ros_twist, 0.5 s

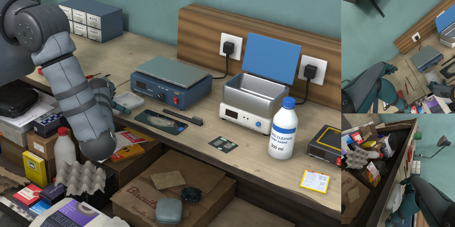R 409 -60 17, 73 -13 -67, 17 98 0, 72, tips 15 -12 123, 16 105 124, 6 44 74, -10 40 66, -22 39 60. L 381 37 367, 0 0 -100, -100 0 0, 96, tips 15 12 123, 21 -106 124, 4 -106 125, -13 -107 122, -28 -104 102. Camera -532 -940 746, 70 50 -51, 59 -81 3

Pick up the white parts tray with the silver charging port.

right_twist: {linear: {x: 0.004, y: -0.001, z: -0.009}, angular: {x: 0.00, y: 0.00, z: 0.00}}
right_gripper: {position: 0.064}
right_thumb: {thumb_x: 0.000, thumb_y: 0.015, thumb_z: 0.002}
right_index: {index_x: -0.002, index_y: -0.016, index_z: 0.001}
right_middle: {middle_x: 0.000, middle_y: 0.000, middle_z: 0.000}
right_ring: {ring_x: 0.000, ring_y: 0.000, ring_z: 0.000}
right_little: {little_x: 0.000, little_y: 0.000, little_z: 0.000}
left_twist: {linear: {x: 0.000, y: 0.000, z: 0.000}, angular: {x: 0.00, y: 0.00, z: 0.00}}
left_gripper: {position: 0.096}
left_thumb: {thumb_x: 0.000, thumb_y: 0.000, thumb_z: 0.000}
left_index: {index_x: 0.000, index_y: 0.000, index_z: 0.000}
left_middle: {middle_x: 0.000, middle_y: 0.000, middle_z: 0.000}
left_ring: {ring_x: 0.000, ring_y: 0.000, ring_z: 0.000}
left_little: {little_x: 0.000, little_y: 0.000, little_z: 0.000}
